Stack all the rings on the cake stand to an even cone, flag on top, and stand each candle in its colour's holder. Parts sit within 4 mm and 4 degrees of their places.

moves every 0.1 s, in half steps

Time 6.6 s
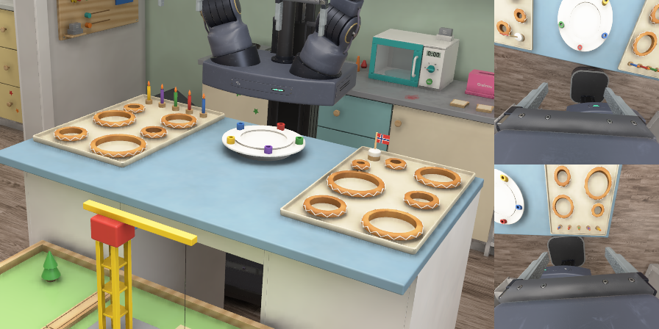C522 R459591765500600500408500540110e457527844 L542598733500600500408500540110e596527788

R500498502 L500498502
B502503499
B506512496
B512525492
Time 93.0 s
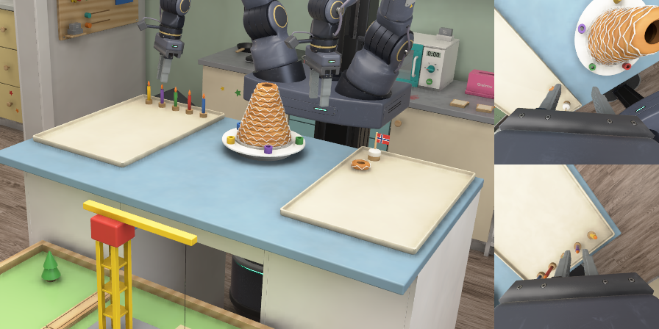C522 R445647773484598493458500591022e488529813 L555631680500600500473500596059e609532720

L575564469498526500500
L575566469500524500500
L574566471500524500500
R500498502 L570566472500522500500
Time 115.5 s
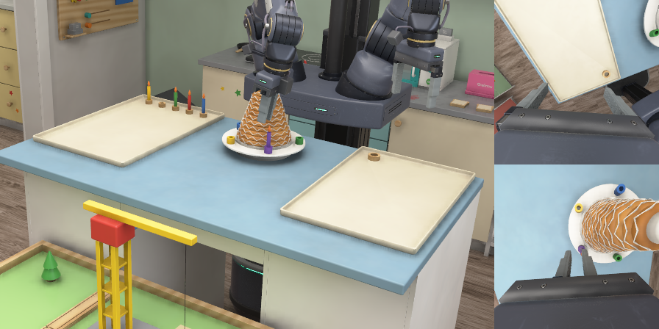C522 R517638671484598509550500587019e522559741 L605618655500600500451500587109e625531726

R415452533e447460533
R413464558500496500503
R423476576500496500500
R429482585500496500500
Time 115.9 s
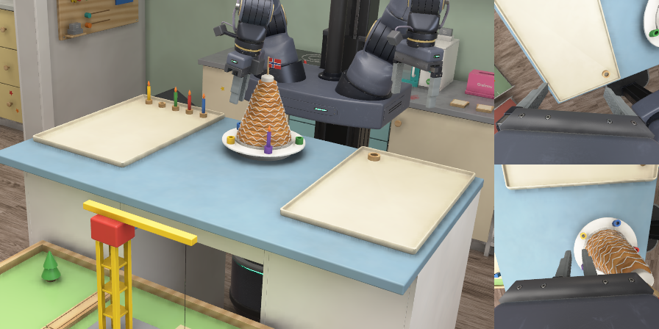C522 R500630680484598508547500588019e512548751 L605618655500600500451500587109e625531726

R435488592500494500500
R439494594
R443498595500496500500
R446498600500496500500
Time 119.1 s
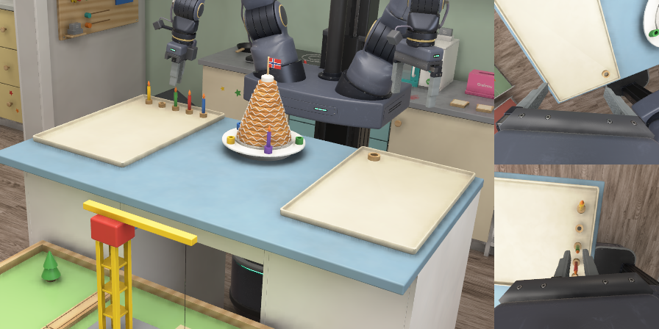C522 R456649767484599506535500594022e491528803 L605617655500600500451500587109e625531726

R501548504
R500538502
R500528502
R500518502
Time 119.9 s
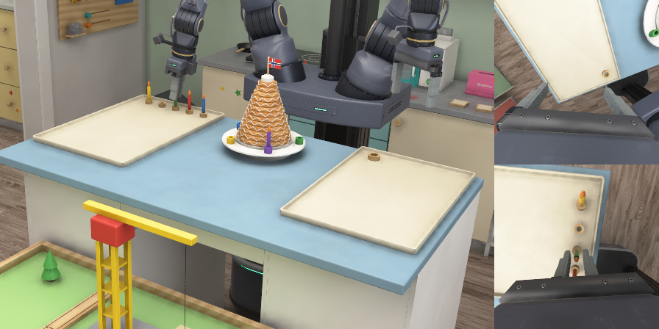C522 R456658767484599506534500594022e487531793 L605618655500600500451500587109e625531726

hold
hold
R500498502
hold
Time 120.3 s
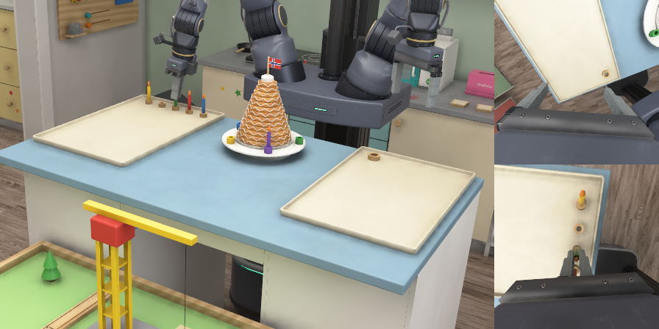C522 R456658767484599506534500594009e487531793 L605618655500600500451500587109e625531726

R500498502500500500497
R500492502
R500478502
R500464502
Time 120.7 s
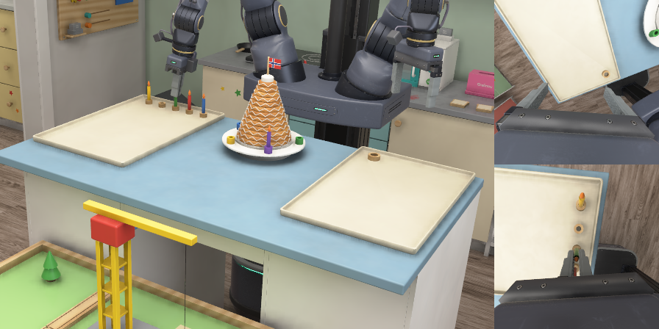C522 R456656767484599506535500594008e488531795 L604618655500600500451500587109e625531726

R500456502
R504450487
R512450465500498500500
R527450442
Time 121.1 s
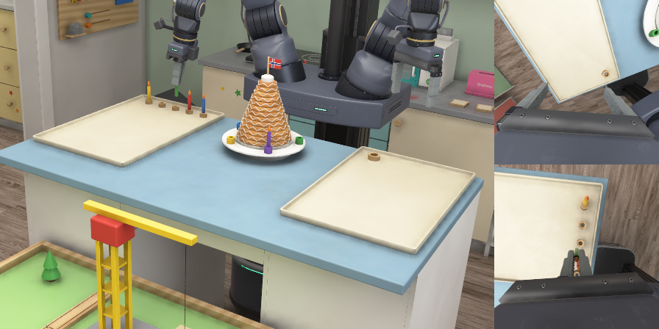C522 R458646762484599506534500594008e492528803 L605617655500600500451500587109e625531726

R547454430500496500500
R565456426
R578462432500496500500
R588468440500496500500
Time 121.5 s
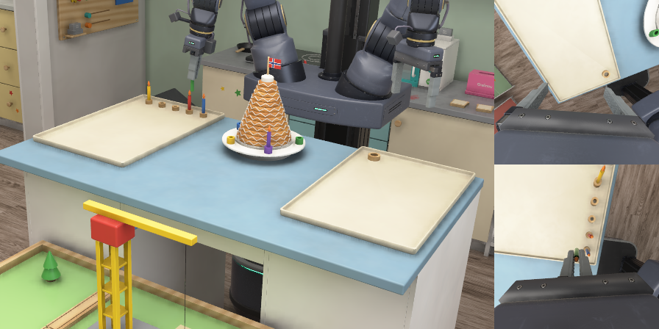C522 R472637747483598505531500595008e496527801 L605618655500600500451500587109e625531726

R595472445500494500500
R598476450500494500500
R599480454500494500500
R599484456
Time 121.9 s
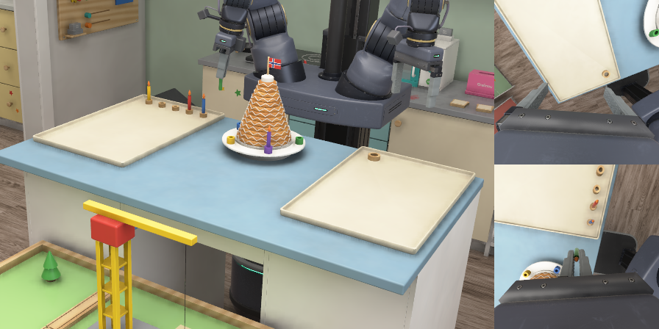C522 R493632736483598505527500596008e501526796 L605618655500600500451500587109e625531726

R604486457500496498500e526502464
R602490458500494498500
R602494458498494500500
R601498456498494500500
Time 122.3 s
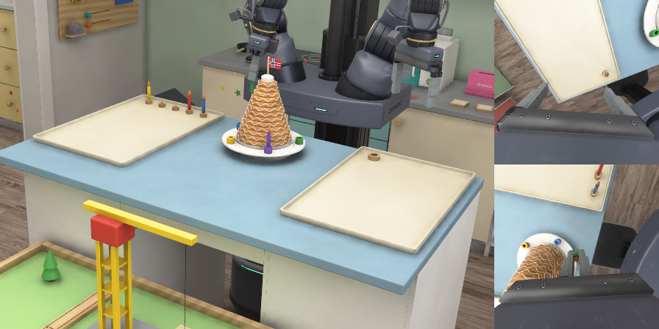C522 R515630727482598504524500597008e508526787 L605618655500600500451500587109e625531726

R601502454500494498500
R599506446500496498500
R592512441500496500500
R583520433500496500500
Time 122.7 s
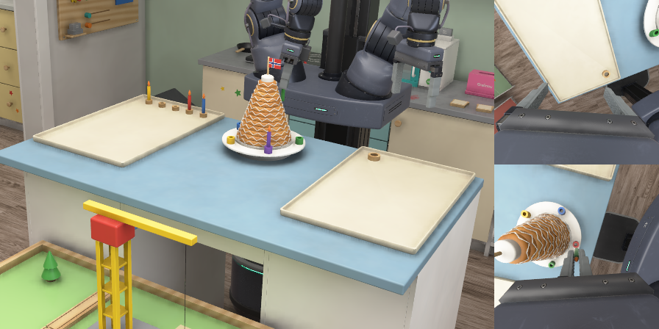C522 R535632715482598504521500598008e519530775 L605618655500600500451500587109e625531726

R572528423500494498500
R554532420
R528532425498496498500
R508528437
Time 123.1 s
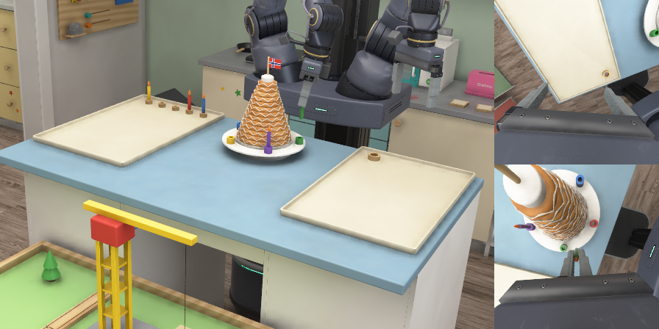C522 R545639698483598504518499598008e529540760 L605618655500600500451500587109e625531726

R496526450
R493522463
R491518475
R493512487
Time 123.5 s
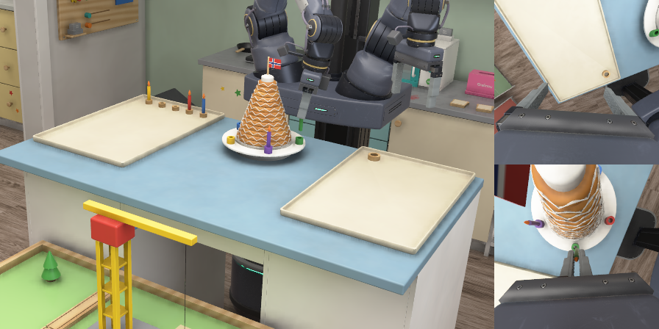C522 R544644691483599503518500598008e530546753 L605618655500600500451500587109e625531726

R497510496
R498508500
R498506502
hold
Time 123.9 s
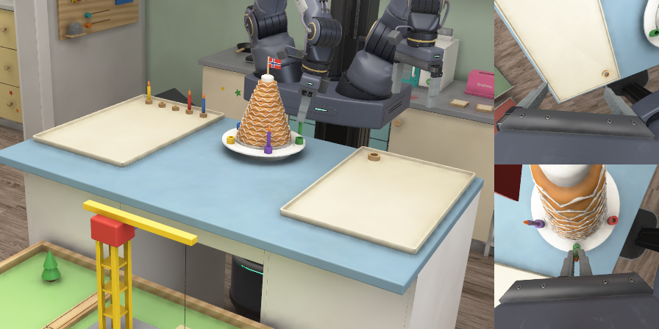C522 R544646690483599503517500598008e530547752 L605618655500600500451500587109e625531726

hold
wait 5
R498512502
R500524502
R500528502
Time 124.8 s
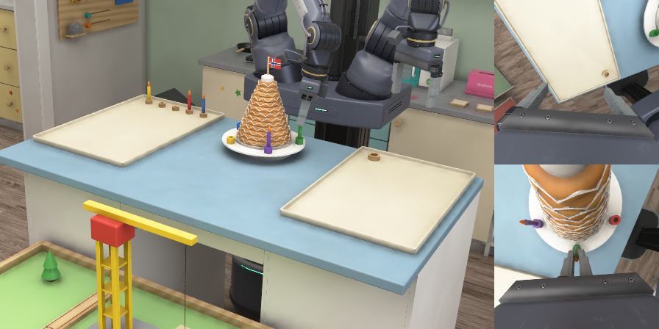C522 R544649690483599503517500598008e530548751 L605618655500600500451500587109e625531726

R500522502
R498514502
R498508502500500500511
R499504504
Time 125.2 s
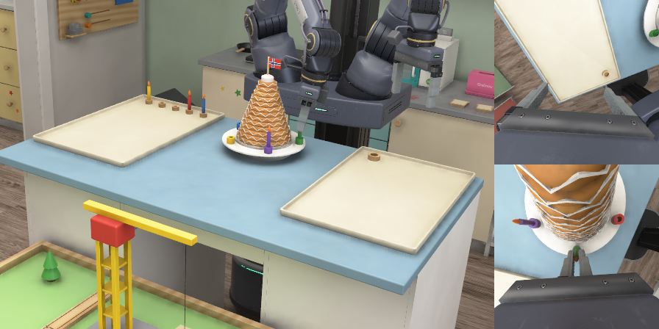C522 R544652690483599503517500598008e531550749 L605618655500600500451500587109e625531726

hold
hold
hold
hold
R500496502
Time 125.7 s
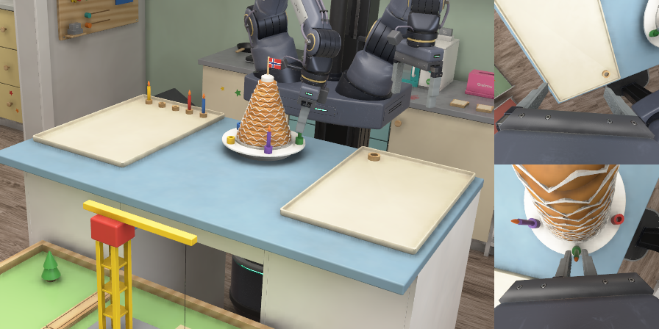C522 R544652690483599503517500598019e531550749 L605618655500600500451500587109e625531726

R500480502e493494504
R499460504e488486513
R496442511498498500500e486474523
R494434524500494500500
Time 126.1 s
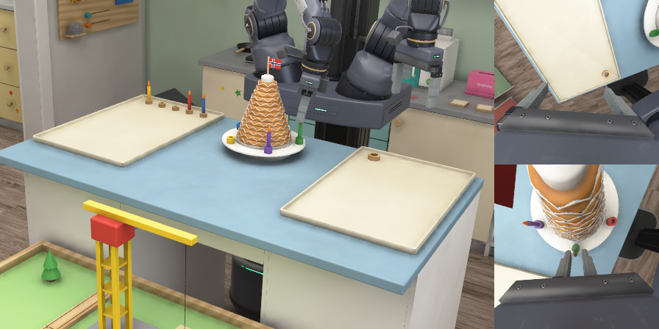C522 R543643692483599502516500599019e529546752 L605618655500600500451500587109e625531726

R488438551500490500500
R479450578500488500500
R469464594500486500500
R460476596500484500503
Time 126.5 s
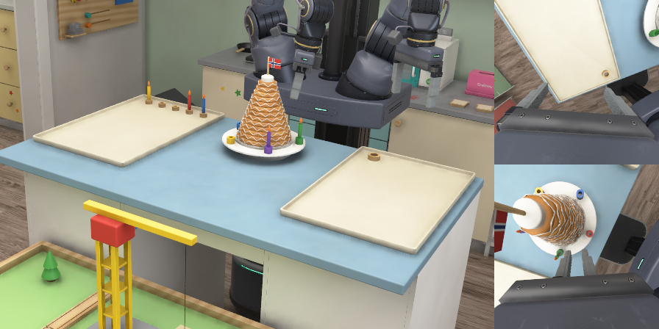C522 R538634708483599501507500600019e523535766 L605618655500600500451500587109e625531726

R451488593500482500500
R442494591500482502500
R434500588502482502500
R430504581502482500500
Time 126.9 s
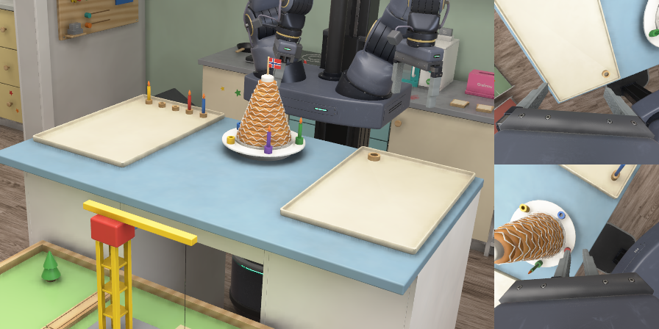C522 R526633726483598499494500600022e514527782 L605618655500600500451500587109e625531726

R427506575500482500500
R422508572500482500500
R418510569500480500500
R415512566500480500500
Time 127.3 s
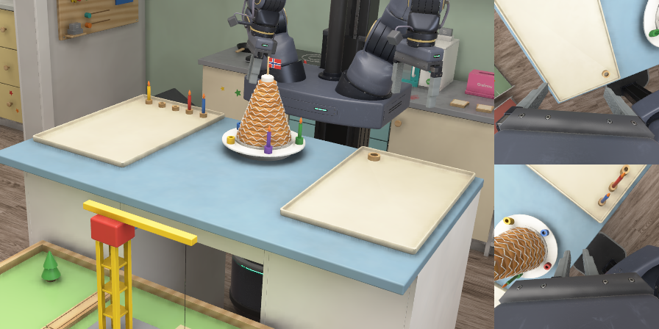C522 R509635740483599496479501598022e504525797 L605618655500600500451500587109e625531726

R412514560500482502500
R411516556500484502500
R408518553500484500500
R408520549500484500500
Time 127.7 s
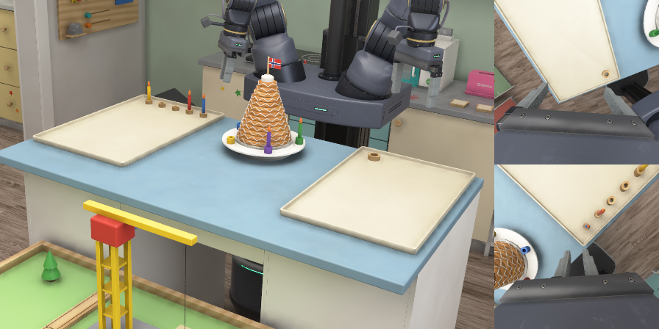C522 R491639751484599494468501595022e497525809 L605618655500600500451500587109e625531726

R408522542500484502500
R406524539500486502500
R417522533500490502500
R434520525500492502500
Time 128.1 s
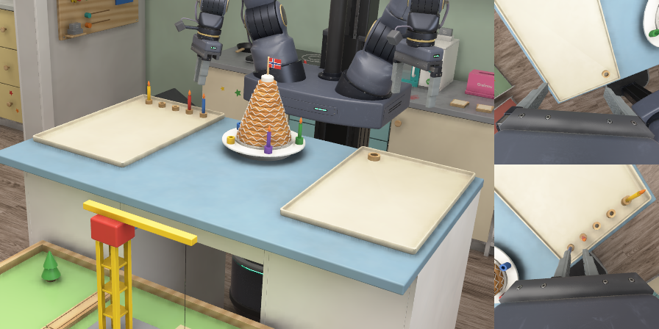C522 R472644759484598492459501591022e494526812 L604618655500600500451500587109e625531726

R452518517
R469514510
R485508505
R494504503
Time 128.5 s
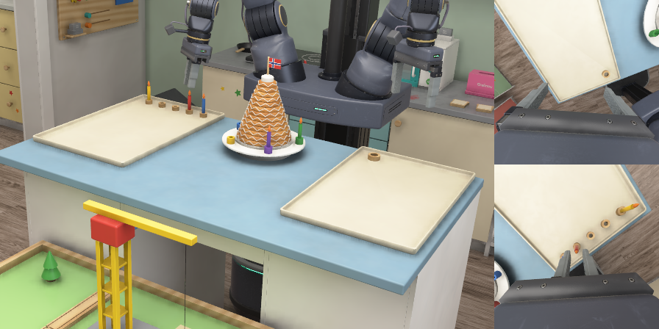C522 R466647760484598492458500591022e492527810 L604618655500600500451500587109e625531726

hold
hold
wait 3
R502500500
hold
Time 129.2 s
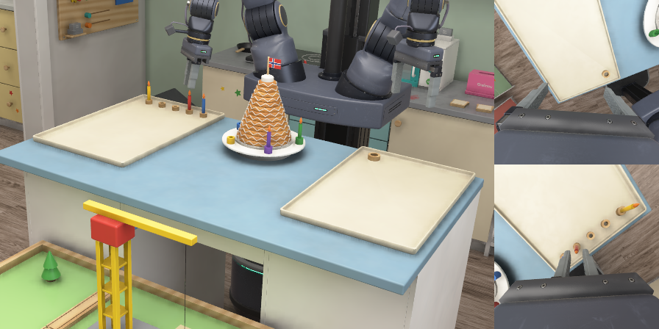C522 R467647760484598492458500591022e492527810 L605618655500600500451500587109e625531726

hold
hold
R500520502500500498500
R502542502
R502548502
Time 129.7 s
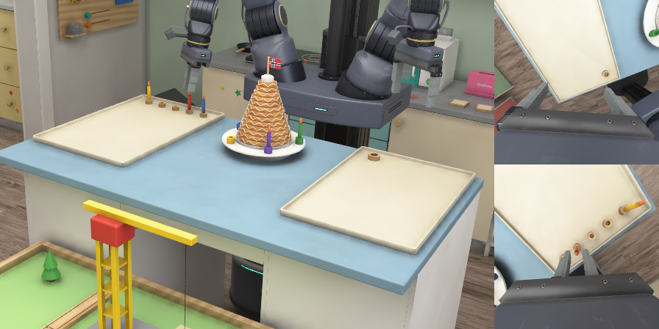C522 R467652760485599492458500591022e491528805 L605617655500600500451500587109e625531726

R500540502500500500500
R500528502
R500518502
hold
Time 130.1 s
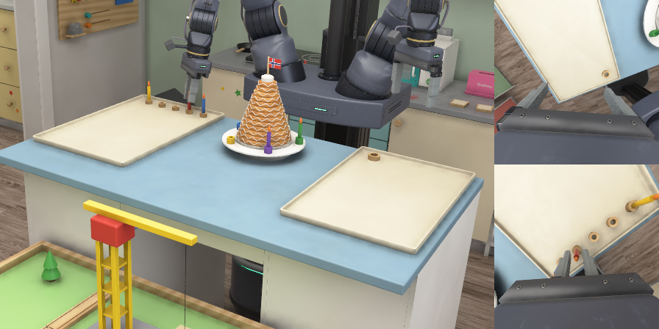C522 R467658760485599493458500591022e489530797 L604618655500600500451500587109e625531726

hold
hold
R500500502500500500485
hold
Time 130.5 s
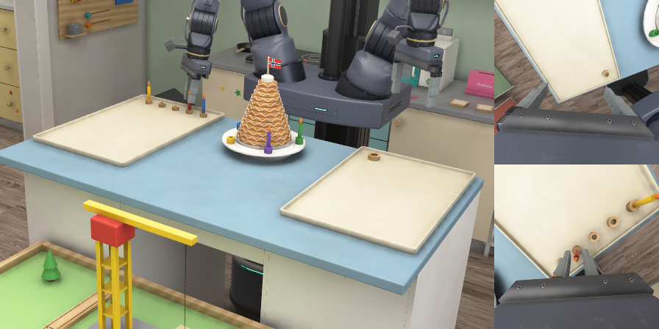C522 R467659760485599493458500591022e489530796 L605618655500600500451500587109e625531726

hold
hold
R500498502
hold
R500498502500500500497
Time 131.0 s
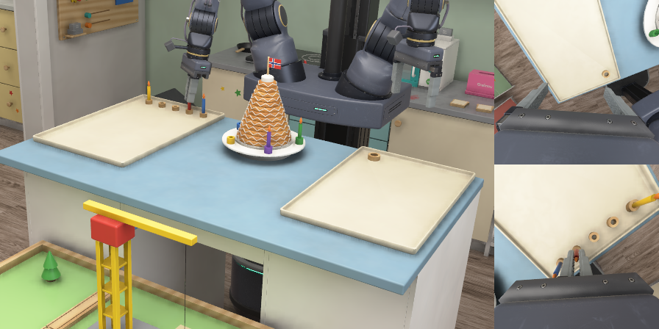C522 R467659760485599493458500591008e489530796 L605618655500600500451500587109e625531726

hold
R500492500
R500480502
R500464502
R500454502
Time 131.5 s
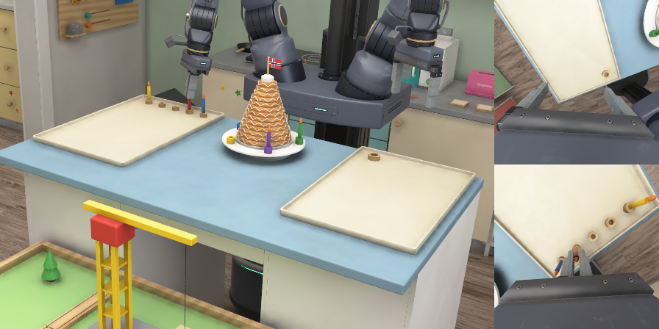C522 R467655760485599493458500591008e490529801 L605618655500600500451500587109e625531726

R504448491500498500500
R513446471500494500500
R526450448500486500500
R545462426500480500500
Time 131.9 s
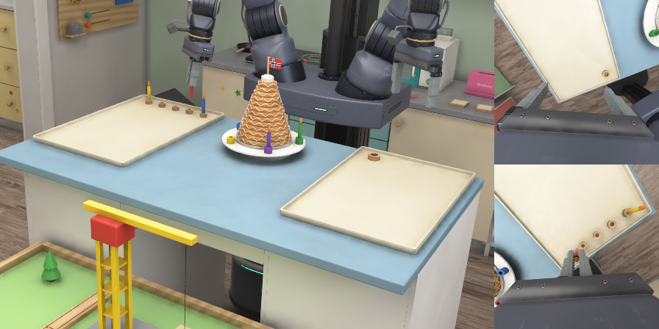C522 R469644754485599492454500589008e493527809 L605617655500600500451500587109e625531726

R568478421500476500500
R586494430500474500500
R599504442500472500500
R604506447500472500500
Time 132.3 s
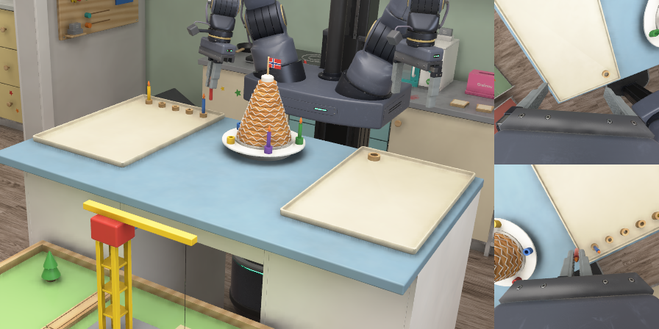C522 R486642739486599490438500579008e495527800 L605618655500600500451500587109e625531726

R605506451498472498500
R605504451498472498500
R605504451500470498500
R602504449500472500500
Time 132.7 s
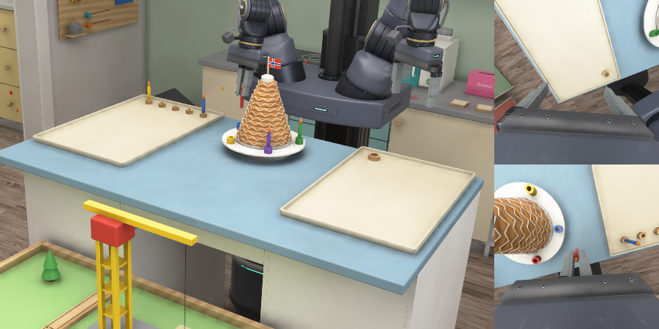C522 R508643729489599487423500564008e501528788 L605618655500600500451500587109e625531726

R595502453500476500500
R585502457500480498500
R567502467500486498500
R552502474498492498500
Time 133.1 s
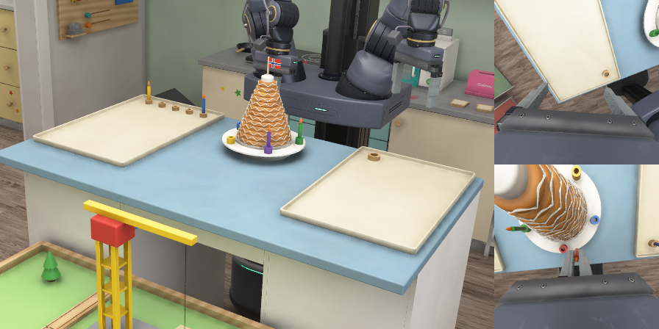C522 R526644719491599486415500552008e508530778 L605618655500600500451500587109e625531726

R539500480498496500500
R528500484
R517504491
R508508498500500498500
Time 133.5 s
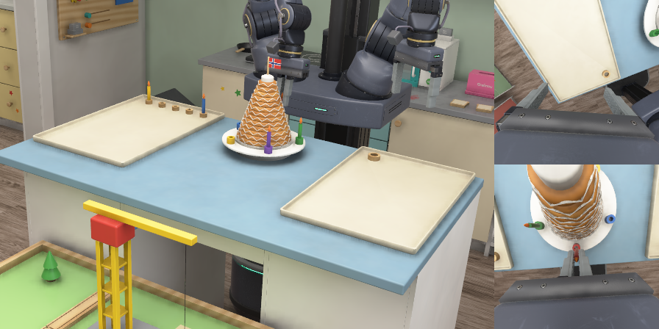C522 R533644715491599485414500551008e512531774 L605618655500600500451500587109e625531726

R500508502
R498506502
hold
hold
